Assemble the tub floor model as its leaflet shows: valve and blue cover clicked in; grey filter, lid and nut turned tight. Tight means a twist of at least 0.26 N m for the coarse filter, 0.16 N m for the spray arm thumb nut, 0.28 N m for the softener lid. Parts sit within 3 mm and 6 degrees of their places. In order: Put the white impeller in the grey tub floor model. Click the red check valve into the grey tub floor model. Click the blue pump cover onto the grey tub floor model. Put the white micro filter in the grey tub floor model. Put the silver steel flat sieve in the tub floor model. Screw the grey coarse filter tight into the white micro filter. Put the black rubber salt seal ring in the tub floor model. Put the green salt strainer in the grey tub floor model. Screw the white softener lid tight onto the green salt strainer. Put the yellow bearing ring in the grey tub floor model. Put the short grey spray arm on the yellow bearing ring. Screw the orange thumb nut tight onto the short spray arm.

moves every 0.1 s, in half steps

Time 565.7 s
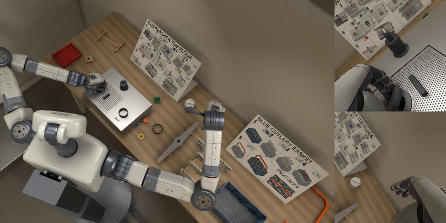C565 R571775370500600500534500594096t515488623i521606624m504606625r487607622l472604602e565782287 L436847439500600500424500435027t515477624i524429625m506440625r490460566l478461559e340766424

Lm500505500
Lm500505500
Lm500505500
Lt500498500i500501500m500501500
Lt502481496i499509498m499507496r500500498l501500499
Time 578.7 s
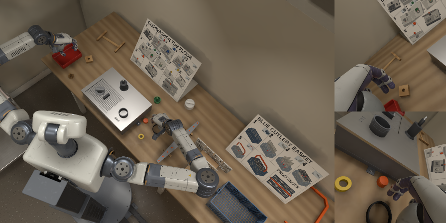C565 R520861389500600500442500582069t515505624i524589625m506588625r490540566l479539560e568786300 L396816478500600500426500433046t515484624i524422625m506423625r490460566l479461559e317769407

R498540502
R498532502e501512510 Le500498500
R500520500
R500510498
hold
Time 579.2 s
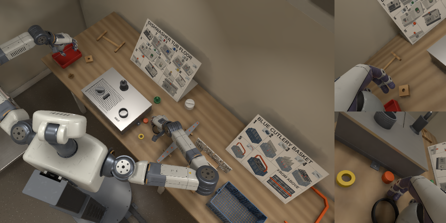C565 R520867389500600500442500582069t515505624i524589625m506588625r490540566l479539560e568787302 L396816478500600500426500433046t515484624i524422625m506423625r490460566l479461559e317769407

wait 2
Rt500505500i500495500m500495500
hold
Rt500505500i500495500m500495500
Rt500501500i500499500m500499500l500500499
Rt500501500i500499500m500499500r500500499
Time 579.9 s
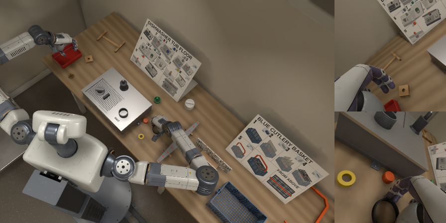C565 R520867389500600500442500582058t515510624i524583625m506583625r490540566l478539559e568787302 L396816478500600500426500433046t515484624i524422625m506423625r490460566l479461559e317769407

Rt500501500
hold
Rr500500501
Rt500501500i500499500m500499500r499500500
Rr500500499
hold
Rt500502500l501500499
R500482500
R500450500m500499500
R498418502i500499500
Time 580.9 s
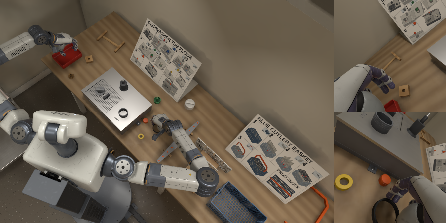C565 R520860389500600500442500582056t515512624i524582625m506582625r490540565l479539558e568787300 L396816478500600500426500433046t515484624i524422625m506423625r490460566l479461559e317769407

R494396503
R477392507m500499500
R448406516
R418434526e508468566
R397464532e507462596
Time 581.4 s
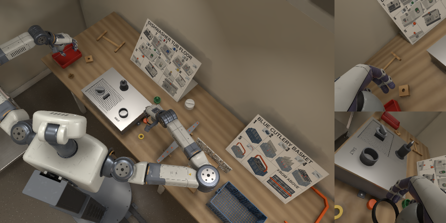C565 R508839392500600500442500582055t515512624i524582625m506582625r490540565l479539558e568783303 L396816478500600500426500433046t515484624i524422625m506423625r490460566l479461559e317769407

R387482533e499460617
R383490534e491462628
R385490533
R387490533
R401498528
